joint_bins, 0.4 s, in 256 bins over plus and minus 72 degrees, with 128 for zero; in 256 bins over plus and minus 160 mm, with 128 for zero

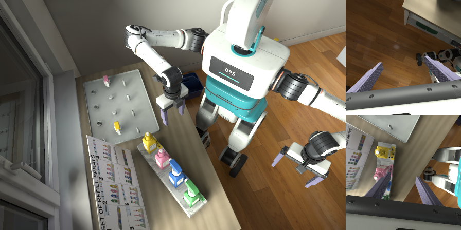R joints 112 33 -93 107 -69 93 -3, 400 -110 297, 0 0 -100, -97 22 0, 76. L joints 121 94 -102 126 -80 106 -146, 300 409 254, 0 0 -100, 0 -100 0, 128. Torso joints 345. Base. Camera 839 264 1168, -43 -36 -83, -63 78 -2

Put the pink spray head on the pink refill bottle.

128 133 127 129 127 128 132 89 128 128 128 128 128 128 128 255 128 128 128 128
